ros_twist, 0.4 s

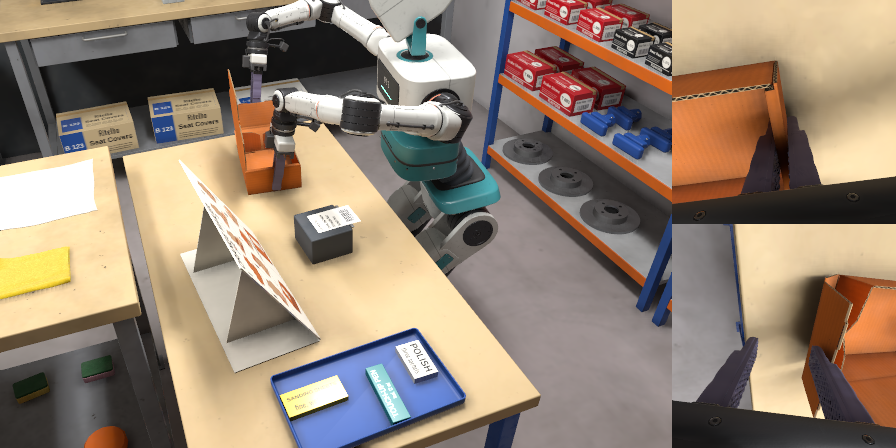R 507 -249 899, 17 32 -93, -1 94 33, 61. L 494 92 822, 18 1 -98, -2 100 0, 9. Base. Camera 644 1576 1790, -17 -78 -60, -98 22 -1

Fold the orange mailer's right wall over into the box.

right_twist: {linear: {x: -0.010, y: 0.112, z: 0.061}, angular: {x: -0.11, y: -0.01, z: 0.00}}
right_gripper: {position: 0.063}
left_twist: {linear: {x: 0.000, y: 0.000, z: 0.000}, angular: {x: 0.00, y: 0.00, z: 0.00}}
left_gripper: {position: 0.000}
cmd_vel: {linear: {x: 0.000, y: 0.000}, angular: {z: 0.000}}
